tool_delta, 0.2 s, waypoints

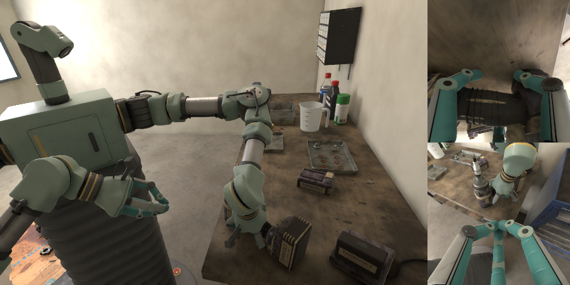R -168 379 426, 75 62 22, -11 46 -88, 0, tips 0 -8 147, 6 3 147, -6 3 147. L 56 567 502, 10 92 38, -98 3 20, 78, tips 0 39 146, 36 -21 146, -53 -31 147. Camera 596, -5 45 89, 99 11 0

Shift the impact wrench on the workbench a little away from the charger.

R500500500t500503498i495497497m505497497 L499501500500500500546t500531499i520489500m482490499
